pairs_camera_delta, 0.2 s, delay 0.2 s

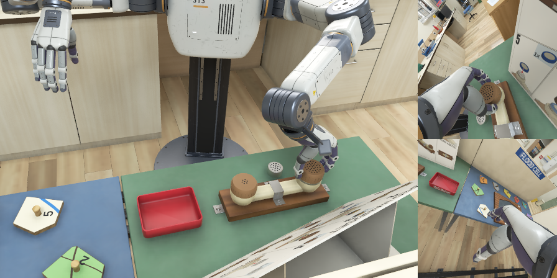R -321 -152 875, -5 75 66, -1 66 -75, 96, tips 15 -12 123, 21 106 124, 4 106 125, -13 107 122, -28 104 102. L 236 69 881, -5 75 66, -89 26 -37, 55, tips 14 -11 124, 25 -81 126, 6 -82 126, -10 -42 56, -22 -41 51. Camera 701, 5 -75 -66

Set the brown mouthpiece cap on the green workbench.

R: position x=+0 y=+0 z=+0 | L: position x=+0 y=+0 z=+0 rotation rx=-2.1 ry=+31.7 rz=+27.6 grip=+10 thumb thumb_x=+1 thumb_y=+4 thumb_z=+0 index index_x=-1 index_y=-5 index_z=+0 middle middle_x=+0 middle_y=-4 middle_z=+0 ring ring_x=+0 ring_y=+1 ring_z=+7 little little_x=+1 little_y=+2 little_z=+7
